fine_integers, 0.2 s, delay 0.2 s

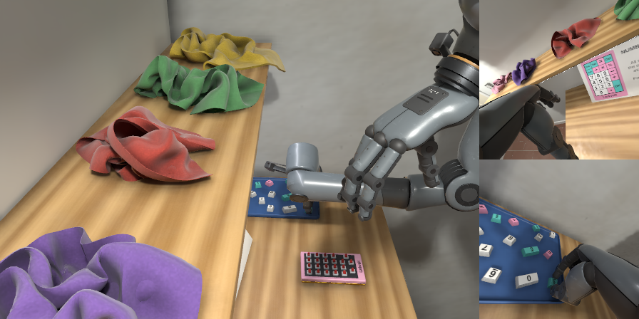R 334 -518 25, 0 0 -100, -78 -63 0, 2, tips 17 33 124, 25 60 125, 6 44 75, -13 40 67. L 500 0 416, 0 0 -100, -100 0 0, 96, tips 17 13 122, 29 -106 123, 6 -107 125, -18 -107 121. Camera 825 399 715, -27 -84 -47, -95 32 -3
33415,-51843,2452,28326,-13545,17,237,1684,3303,12369,2466,5986,12467,560,4394,7481,-1311,4030,6658,49977,8,41581,22216,-22212,-3,9600,1685,1265,12195,2906,-10598,12349,560,-10690,12459,-1799,-10703,12099

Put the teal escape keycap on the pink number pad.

33431,-51860,2794,28328,-13543,17,71,1714,3502,12323,2466,5894,12399,560,4400,7187,-1315,4033,6396,49981,-11,41580,22230,-22198,-4,9600,1684,1265,12195,2906,-10598,12349,560,-10690,12459,-1799,-10703,12099
